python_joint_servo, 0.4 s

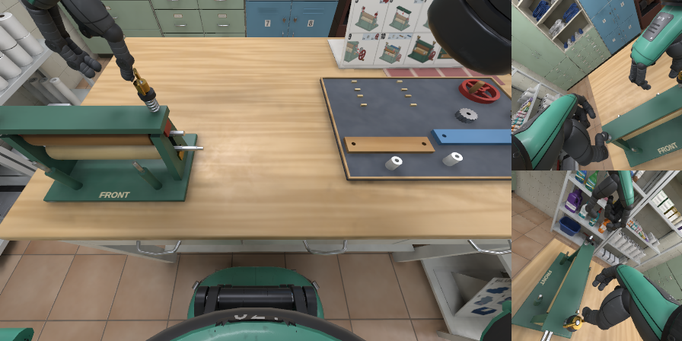R joints 116 2 -79 80 101 -66 -1, 446 214 218, 0 1 -100, 15 99 1, 44, tips 21 19 124, 23 78 125, 6 78 125, -10 40 66, -21 39 60. L joints 95 105 -41 127 98 -88 30, 385 382 276, 1 1 -100, -100 -8 -1, 18, tips 17 -24 107, 17 -70 107, 6 -43 74, -10 -40 66, -21 -39 60. Torso joints 158. Base. Head 0 46. Camera 179 1 380, 50 0 -86, 0 -100 0
right.servo_j([2.025, 0.040, -1.381, 1.398, 1.770, -1.143, -0.021])
right.gripper.move(0.044)
right.move_thumb(0.021, 0.019, 0.124)
right.move_index(0.023, 0.078, 0.125)
right.move_middle(0.006, 0.078, 0.125)
right.move_ring(-0.010, 0.040, 0.066)
right.move_little(-0.021, 0.039, 0.060)
left.servo_j([1.661, 1.825, -0.718, 2.219, 1.707, -1.539, 0.530])
left.gripper.move(0.018)
left.move_thumb(0.017, -0.024, 0.107)
left.move_index(0.017, -0.070, 0.107)
left.move_middle(0.006, -0.043, 0.074)
left.move_ring(-0.010, -0.040, 0.066)
left.move_little(-0.021, -0.039, 0.060)
torso.move(0.158)
base.move(0.000, 0.000, 0.000)
head.move(-0.001, 0.803)

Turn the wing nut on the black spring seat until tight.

right.servo_j([1.996, 0.134, -1.358, 1.484, 1.836, -1.172, -0.159])
right.gripper.move(0.043)
right.move_thumb(0.013, 0.019, 0.124)
right.move_little(-0.022, 0.039, 0.059)
left.move_thumb(0.016, -0.023, 0.107)
left.move_middle(0.006, -0.043, 0.073)
left.move_ring(-0.010, -0.040, 0.065)
